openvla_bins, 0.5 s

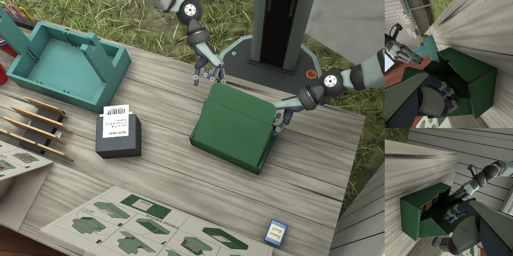R 38 -119 1087, -27 91 31, 93 33 -18, 41, tips 13 12 104, 19 64 106, 5 67 105, -8 34 53. L 215 9 1064, -32 91 26, 87 39 -29, 0, tips 12 -31 104, 18 -41 104, 5 -42 102, -8 -36 47. Base. Camera 1111, -10 -36 -93

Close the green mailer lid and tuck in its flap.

106 111 74 158 196 129 255 128 115 127 128 142 128 128 142 128 128 128 128 127 128 128 128 128 128 0 129 128 128 128 128 128 128 128 128 128 128 128 128 128 128
